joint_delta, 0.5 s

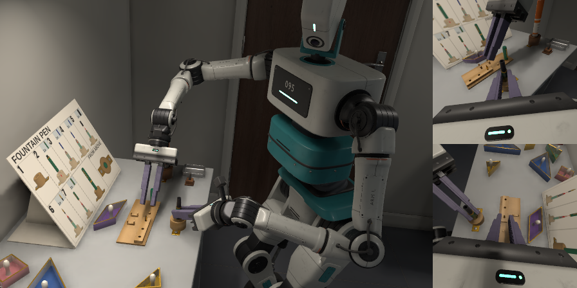R joints 75 38 -94 94 -100 39 -4, 551 -37 70, 31 55 -78, 87 -49 0, 20. L joints 10 28 -29 108 -116 48 -39, 472 18 53, 41 -78 -47, -89 -46 0, 15. Torso joints 339. Camera 779 942 782, -36 -82 -45, -93 37 7

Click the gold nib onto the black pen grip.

R489487497484490491502500 L500500500499500500499486
